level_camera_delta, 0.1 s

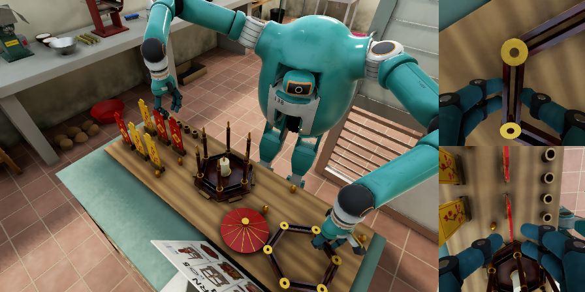R -195 537 743, 5 100 6, 65 -8 75, 19, tips 0 -19 145, 12 18 147, -12 18 147. L 297 710 307, 1 100 1, -94 1 -33, 16, tips 0 17 145, 12 -16 146, -12 -16 146. Base. Camera 776, -2 70 71, 100 2 0

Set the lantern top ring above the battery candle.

R500500499500500500501t500500500i500500500m500500500 L488451515500504501485t500476488i500519493m500519492 B500500500
